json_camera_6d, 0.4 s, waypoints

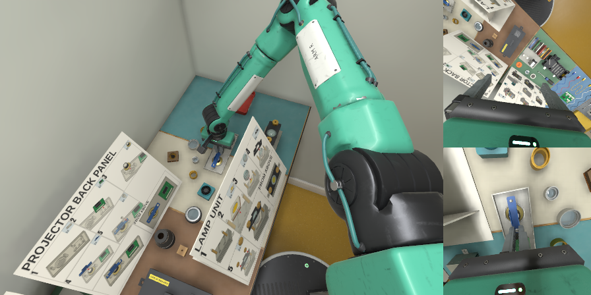R -7 10 939, 6 50 86, -92 -30 24, 8. L -235 270 299, 6 50 86, 8 86 -51, 110. Base. Camera 853, -6 -50 -86
{"right": {"position": [-0.007, 0.010, 0.939], "rotation": [-0.377, 0.812, -0.446, -0.925, -0.299, 0.236], "gripper": 0.008}, "left": {"position": [-0.235, 0.270, 0.299], "rotation": [0.995, -0.101, -0.009, 0.082, 0.859, -0.505], "gripper": 0.110}, "base": [0.000, 0.000, 0.000]}

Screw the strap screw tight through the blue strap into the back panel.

{"right": {"position": [-0.006, 0.013, 0.943], "rotation": [-0.630, 0.690, -0.358, -0.775, -0.522, 0.357], "gripper": 0.000}, "left": {"position": [-0.236, 0.269, 0.300], "rotation": [0.995, -0.101, -0.010, 0.082, 0.859, -0.506], "gripper": 0.110}, "base": [0.000, 0.000, 0.000]}
